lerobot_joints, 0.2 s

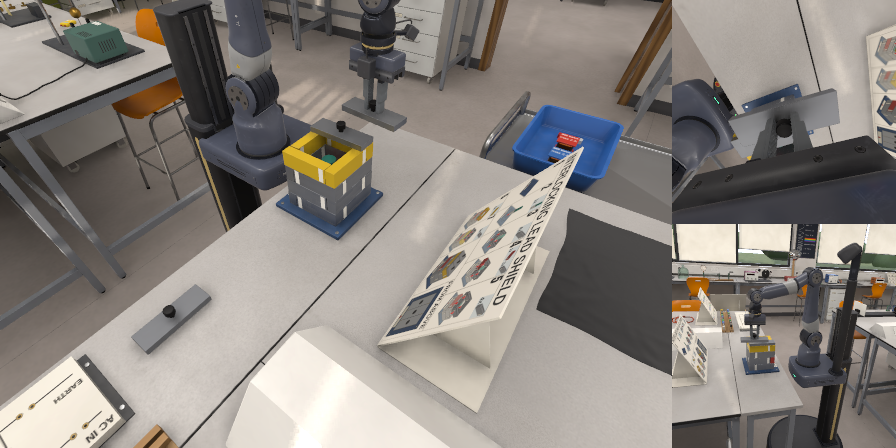R joints -7 11 91 0 78 -79, 419 48 245, 0 0 -100, 100 -7 0, 21. Torso joints 559. Base. Camera 820 -595 644, -44 54 -72, 79 61 -3
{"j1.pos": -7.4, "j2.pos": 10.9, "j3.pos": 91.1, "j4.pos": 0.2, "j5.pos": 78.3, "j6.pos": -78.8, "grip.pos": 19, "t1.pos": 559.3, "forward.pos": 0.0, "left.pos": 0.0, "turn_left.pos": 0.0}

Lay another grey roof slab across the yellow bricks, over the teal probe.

{"j1.pos": -0.8, "j2.pos": 6.1, "j3.pos": 94.0, "j4.pos": -0.4, "j5.pos": 80.3, "j6.pos": -86.8, "grip.pos": 0, "t1.pos": 559.7, "forward.pos": 0.1, "left.pos": 0.0, "turn_left.pos": 0.0}
